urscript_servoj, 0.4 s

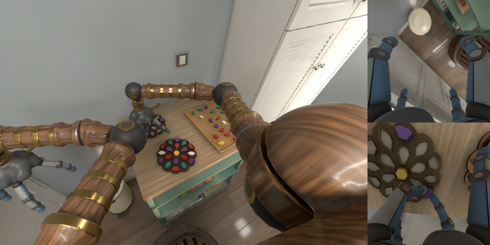R joints 38 77 -91 97 77 -91 -82, 702 -148 51, -1 -1 -100, -78 63 1, 18, tips 0 -19 179, 139 0 164, 0 19 179, -138 0 163. L joints -45 79 87 116 -81 -97 20, 605 329 119, 0 0 -100, 0 -100 0, 195, tips 0 110 179, 110 0 179, 0 -110 179, -110 0 179. Torso joints 344. Base. Head -32 46. Camera 107 -44 709, 59 -37 -72, -53 -85 0
servoj([0.6639, 1.3483, -1.5875, 1.6855, 1.3500, -1.5878, -1.4394]) # right
rq_move(231) # right
set_thumb([0.000, -0.019, 0.179]) # right
set_index([0.139, 0.000, 0.164]) # right
set_middle([0.000, 0.019, 0.179]) # right
set_ring([-0.138, 0.000, 0.163]) # right
servoj([-0.7901, 1.3816, 1.5236, 2.0241, -1.4176, -1.6923, 0.3507]) # left
rq_move(0) # left
set_thumb([0.000, 0.110, 0.179]) # left
set_index([0.110, 0.000, 0.179]) # left
set_middle([0.000, -0.110, 0.179]) # left
set_ring([-0.110, 0.000, 0.179]) # left
set_torso([0.344])
set_base([0.000, 0.000, 0.0000])
set_head([-0.5575, 0.8020])

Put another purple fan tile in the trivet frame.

servoj([0.6393, 1.3424, -1.5874, 1.6717, 1.3366, -1.5757, -1.4636]) # right
rq_move(251) # right
set_thumb([0.000, -0.017, 0.178]) # right
set_index([0.143, 0.000, 0.160]) # right
set_middle([0.000, 0.016, 0.178]) # right
set_base([0.000, 0.000, 0.0002])
